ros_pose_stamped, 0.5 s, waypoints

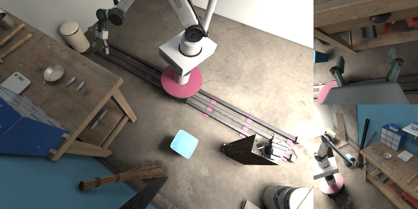R -374 -595 827, 19 -59 -78, -95 -31 0, 126. Base. Camera 578 -726 1689, -33 20 -92, 62 78 -5
pose: {position: {x: -0.3741, y: -0.5951, z: 0.8267}, orientation: {x: 0.762, y: -0.557, z: 0.267, w: 0.193}}
gripper: {position: 0.1256}
base: {forward: 0.0000, left: 0.0000, turn_left: 0.000}

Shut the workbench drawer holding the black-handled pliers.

pose: {position: {x: -0.3750, y: -0.5917, z: 0.8299}, orientation: {x: 0.764, y: -0.558, z: 0.263, w: 0.191}}
base: {forward: -0.0001, left: -0.0001, turn_left: 0.001}
